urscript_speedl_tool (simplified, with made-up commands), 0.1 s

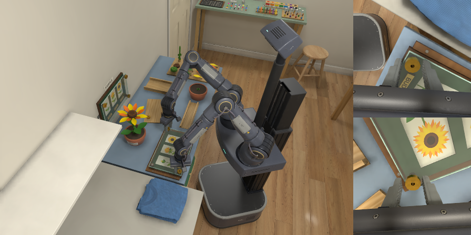R -26 1283 1139, 0 100 0, -59 0 -80, 35. L 46 1282 813, 0 100 0, -99 0 -11, 35. Base. Camera 1335, 2 72 69, 100 -2 0

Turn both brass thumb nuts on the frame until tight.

right: speedl(in_tool([-0.002, -0.004, -0.001, 0.00, 0.01, 0.02]), a=5)
right: rq_move(254)
left: speedl(in_tool([-0.006, -0.002, 0.005, 0.01, 0.00, -0.05]), a=5)
left: rq_move(254)
set_base([0.000, 0.000, 0.00])
